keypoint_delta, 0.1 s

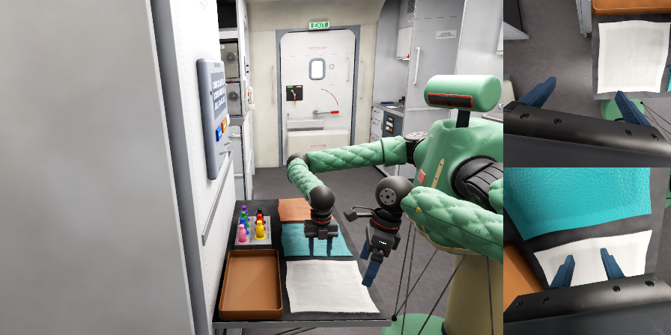R 211 642 962, 0 100 0, 100 0 -4, 49. L 267 503 681, -26 97 3, 28 5 96, 110. Base. Camera 694, -2 31 95, 100 5 0

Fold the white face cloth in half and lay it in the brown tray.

R500500500 L498506496507501502496502505 B500500500
